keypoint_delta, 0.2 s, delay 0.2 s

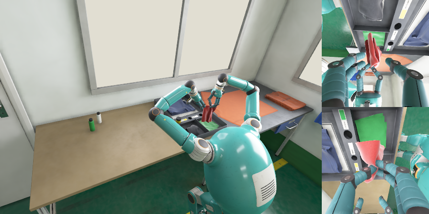R 456 704 1126, -15 98 -9, 50 0 -86, 0, tips 0 -5 143, 12 6 145, -12 6 145. L 351 680 1086, 51 81 29, -49 0 87, 45, tips 0 32 145, 12 -31 146, -12 -31 147. Base. Camera 1727, 5 55 83, 100 -8 0

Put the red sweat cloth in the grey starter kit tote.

Rt500516491i500487493m500487494 L508519511524481502511485516t500495500i500504500m500505500 B500500500
